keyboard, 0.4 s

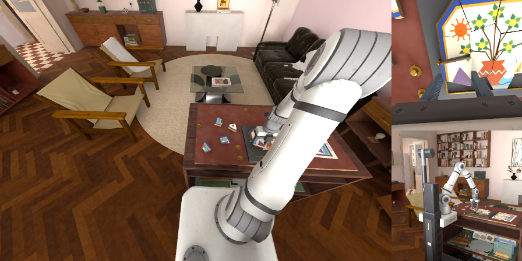R 370 635 415, 0 100 0, 100 0 -5, 57. Base. Head 3 52. Camera 1530, 0 78 62, 100 0 0

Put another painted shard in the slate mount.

> f2 s1 x3
